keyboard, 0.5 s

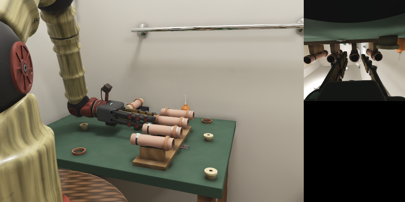R -4 272 793, 93 10 -35, 35 0 94, 50. Camera 336, -1 26 97, 100 2 0

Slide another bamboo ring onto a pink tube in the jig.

> a21 r7 w2 i1 j3
